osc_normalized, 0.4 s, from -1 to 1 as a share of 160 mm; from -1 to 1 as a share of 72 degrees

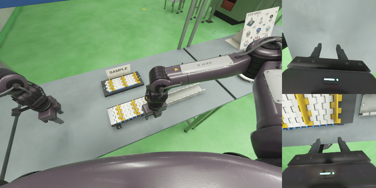R 366 -89 98, 1 0 -100, 29 -96 0, 59. L 394 397 112, 0 0 -100, 95 32 0, 50. Base. Camera 126 -5 666, 56 -5 -83, -8 -100 0

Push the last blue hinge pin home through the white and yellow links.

[-0.131, 0.051, 0.194, 0.000, 0.000, 0.000, -0.08, 0.001, 0.002, -0.002, 0.000, 0.000, 0.000, 0.09, 0.000, 0.000, 0.000]
